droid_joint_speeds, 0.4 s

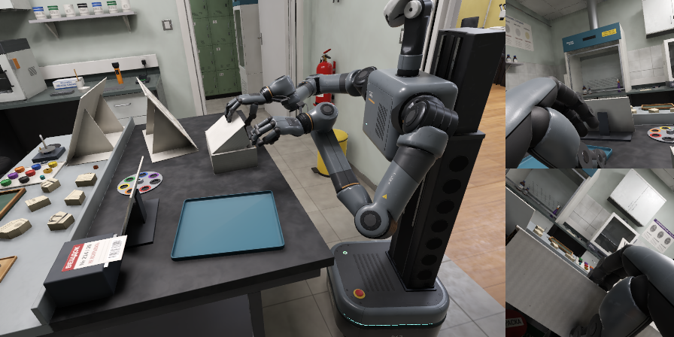R joints 51 68 -51 129 17 -58 72, 610 -92 135, 53 14 -83, 81 22 55, 47, tips 16 16 124, 26 79 125, 6 80 125, -16 83 121. L joints 25 27 -43 133 -42 -97 88, 529 125 147, 79 -2 -61, -49 -63 -61, 26, tips 16 -26 123, 25 -68 124, 6 -68 125, -13 -40 66. Torso joints 512. Base. Camera 498 936 500, 6 -87 -48, -100 -2 -8

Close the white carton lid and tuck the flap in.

[-0.37, -0.06, 0.02, 0.01, -0.76, 0.18, 0.28, 0.67, 0.000, 0.000, 0.000, 0.000, 0.000, 0.000, 0.000, -0.002, -0.001, 0.000, -0.003, 0.000, -0.20, 0.45, 0.64, -0.09, 0.61, 0.60, -0.21, 0.71, 0.000, 0.002, 0.000, 0.001, -0.002, 0.000, 0.000, -0.002, 0.000, 0.000, 0.000, 0.000, -0.001, 0.000, 0.000, 0.000]
